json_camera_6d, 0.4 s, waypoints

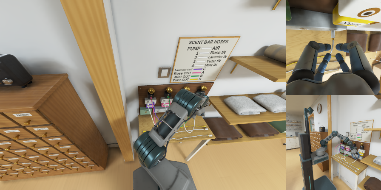R 467 161 862, 31 47 82, 78 36 -51, 27, tips 0 -23 157, 23 0 157, 0 23 157, -23 0 158. Base. Camera 809, 0 -75 -66
{"arm": {"position": [0.467, 0.161, 0.862], "rotation": [0.536, -0.803, 0.258, 0.783, 0.360, -0.507], "gripper": 0.027, "thumb": [0.000, -0.023, 0.157], "index": [0.023, 0.000, 0.157], "middle": [0.000, 0.023, 0.157], "ring": [-0.023, 0.000, 0.158]}, "base": [0.000, 0.000, 0.000]}

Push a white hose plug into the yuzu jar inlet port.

{"arm": {"position": [0.480, 0.176, 0.820], "rotation": [0.680, -0.696, 0.230, 0.698, 0.518, -0.495], "gripper": 0.027, "thumb": [0.000, -0.023, 0.157], "index": [0.023, 0.000, 0.157], "middle": [0.000, 0.024, 0.157], "ring": [-0.023, 0.000, 0.158]}, "base": [0.000, 0.000, 0.000]}
